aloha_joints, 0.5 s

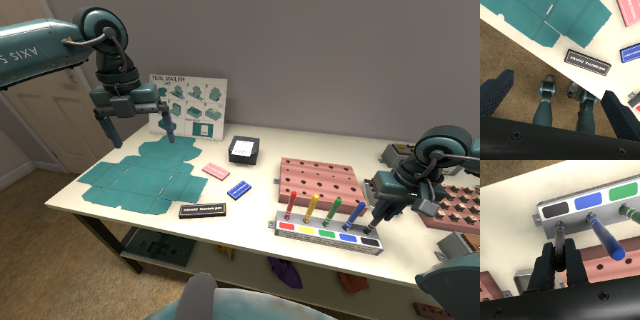R joints 44 100 -53 127 -89 79 54, 299 -414 125, 0 -1 -100, 42 91 -1, 14. L joints 108 30 -92 83 -75 99 -126, 506 139 281, 0 0 -100, 0 -100 0, 110. Torso joints 335. Base. Camera 113 -16 513, 76 -14 -64, -19 -98 0
[1.885, 0.520, -1.599, 1.441, -1.315, 1.731, -2.204, 1.00, 0.774, 1.754, -0.917, 2.217, -1.561, 1.387, 0.944, 0.12, 0.335, 0.000, 0.000, 0.000]

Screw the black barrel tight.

[1.885, 0.520, -1.600, 1.441, -1.316, 1.731, -2.203, 1.00, 0.802, 1.750, -0.944, 2.212, -1.563, 1.395, 2.067, 0.00, 0.335, 0.000, 0.000, 0.000]
